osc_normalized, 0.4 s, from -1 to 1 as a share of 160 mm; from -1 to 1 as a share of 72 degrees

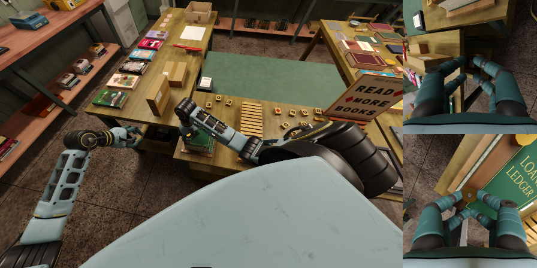R 439 -152 117, 0 1 -100, -2 -100 -1, 19, tips 18 -18 131, 19 17 131, -19 6 127, -19 -5 126. L 525 74 189, 27 -54 -80, -63 53 -57, 11, tips 19 13 131, 19 -14 131, -19 -14 131, -19 14 131. Base. Head -30 60. Camera 111 -34 740, 43 -25 -87, -50 -87 0

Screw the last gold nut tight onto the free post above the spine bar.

[0.024, 0.059, -0.002, 0.005, 0.005, -0.401, 0.92, 0.000, 0.000, 0.000, 0.000, -0.006, -0.006, 0.000, 0.000, 0.000, 0.000, 0.000, 0.000, 0.001, 0.003, -0.001, 0.000, 0.000, 0.000, 0.80, 0.000, 0.000, 0.000, 0.000, 0.000, 0.000, 0.000, 0.000, 0.000, 0.000, 0.000, 0.000, 0.000, 0.000, 0.000, 0.000, 0.000]
